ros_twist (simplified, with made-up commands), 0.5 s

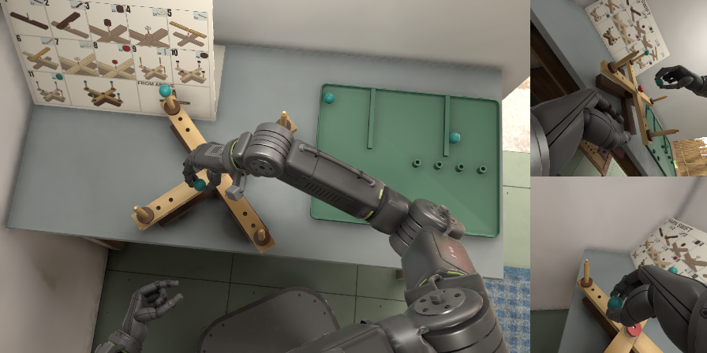R 446 -15 175, -24 37 -90, 84 54 0, 15, tips 13 25 104, 20 52 105, 5 54 105, -8 35 47, -18 35 42. L 288 110 107, 1 -100 1, -91 0 41, 8, tips 12 -25 105, 13 -54 106, 6 -37 62, -8 -33 55, -18 -33 50. Base. Camera 186 -37 1130, 23 -10 -97, -40 -92 0

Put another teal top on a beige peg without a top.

right_twist: {linear: {x: 0.016, y: 0.188, z: 0.023}, angular: {x: -0.10, y: -0.08, z: 0.31}}
right_gripper: {position: 0.000}
right_thumb: {thumb_x: 0.000, thumb_y: 0.000, thumb_z: 0.000}
right_index: {index_x: 0.000, index_y: 0.000, index_z: 0.000}
right_middle: {middle_x: 0.000, middle_y: 0.000, middle_z: 0.000}
right_ring: {ring_x: 0.000, ring_y: 0.000, ring_z: 0.000}
right_little: {little_x: 0.000, little_y: 0.000, little_z: 0.000}
left_twist: {linear: {x: 0.000, y: 0.001, z: 0.000}, angular: {x: 0.00, y: 0.00, z: 0.00}}
left_gripper: {position: 0.008}
left_thumb: {thumb_x: 0.000, thumb_y: 0.000, thumb_z: 0.000}
left_index: {index_x: 0.000, index_y: 0.000, index_z: 0.000}
left_middle: {middle_x: 0.000, middle_y: 0.000, middle_z: 0.000}
left_ring: {ring_x: 0.000, ring_y: 0.000, ring_z: 0.000}
left_little: {little_x: 0.000, little_y: 0.000, little_z: 0.000}
cmd_vel: {linear: {x: 0.000, y: 0.000}, angular: {z: 0.000}}
